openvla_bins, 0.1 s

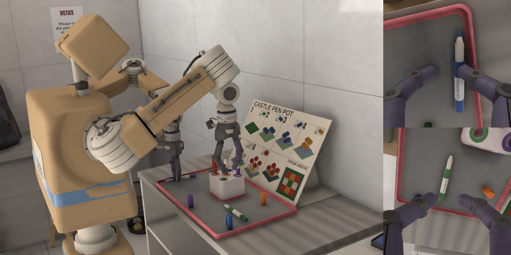R 115 121 1299, 7 96 28, 78 -23 59, 25, tips 0 -21 146, 0 21 147. L -57 183 1587, 7 96 28, -30 -24 92, 25, tips 0 21 146, 0 -20 147. Base. Camera 1439, -7 -96 -27

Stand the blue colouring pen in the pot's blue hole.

128 128 128 128 128 128 51 128 128 128 128 128 128 129 129 125 128 128 128 51 128 128 128 128 128 128 128 128 128
